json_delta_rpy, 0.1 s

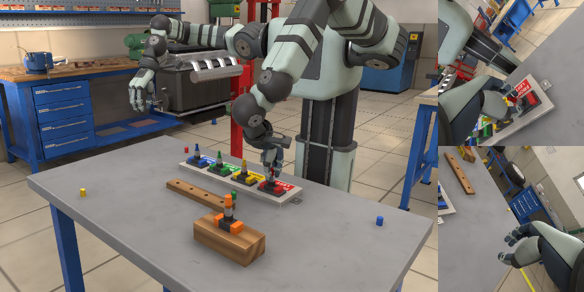R 431 -349 153, 0 1 -100, 97 26 0, 22, tips 12 22 104, 20 56 105, 5 57 105, -8 34 55. L 414 110 60, -1 0 -100, 99 17 -1, 18, tips 13 -24 104, 20 -55 106, 6 -54 105, -8 -35 52. Base. Camera 1074 538 411, -70 -63 -34, -67 74 0

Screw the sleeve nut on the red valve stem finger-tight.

{"left": {"position": {"x": 0.4, "y": -0.4, "z": -0.2}, "rotation": {"roll": 0.0, "pitch": 0.0, "yaw": 6.0}, "ring": {"ring_x": 0.0, "ring_y": 0.5, "ring_z": 1.7}}}
